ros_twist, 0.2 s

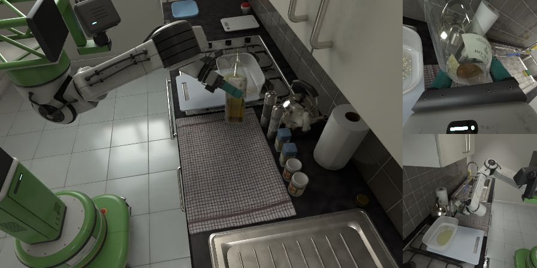R 871 101 181, 78 -49 -40, -18 -78 60, 78. Camera 670 -588 796, 5 65 -76, 99 -15 -6

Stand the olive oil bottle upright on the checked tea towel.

twist: {linear: {x: 0.004, y: -0.040, z: -0.008}, angular: {x: 0.67, y: -0.16, z: 0.06}}
gripper: {position: 0.068}
